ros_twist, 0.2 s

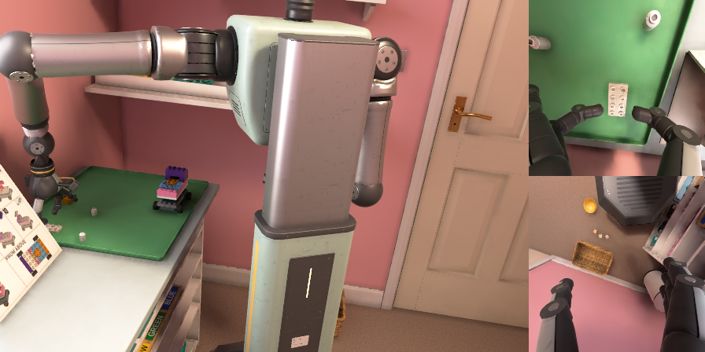R 348 -157 92, 0 0 -100, 0 100 0, 126, tips 0 -75 145, 23 74 147, 0 74 147, -23 74 147. L 304 590 40, 5 -3 -100, -90 44 -6, 37, tips 0 29 129, 23 -103 129, 0 -25 130, -23 -103 129. Base. Camera -959 452 716, 85 -34 -39, -33 -94 9

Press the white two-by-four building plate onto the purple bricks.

right_twist: {linear: {x: 0.000, y: 0.000, z: 0.000}, angular: {x: 0.00, y: 0.00, z: 0.00}}
right_gripper: {position: 0.126}
right_thumb: {thumb_x: 0.000, thumb_y: 0.000, thumb_z: 0.000}
right_index: {index_x: 0.000, index_y: 0.000, index_z: 0.000}
right_middle: {middle_x: 0.000, middle_y: 0.000, middle_z: 0.000}
right_ring: {ring_x: 0.000, ring_y: 0.000, ring_z: 0.000}
left_twist: {linear: {x: 0.000, y: -0.002, z: -0.026}, angular: {x: 0.01, y: -0.03, z: 0.05}}
left_gripper: {position: 0.036}
left_thumb: {thumb_x: 0.000, thumb_y: 0.012, thumb_z: 0.010}
left_index: {index_x: 0.000, index_y: -0.010, index_z: -0.005}
left_middle: {middle_x: 0.000, middle_y: -0.035, middle_z: 0.013}
left_ring: {ring_x: 0.000, ring_y: -0.010, ring_z: -0.005}
cmd_vel: {linear: {x: 0.000, y: 0.000}, angular: {z: 0.00}}
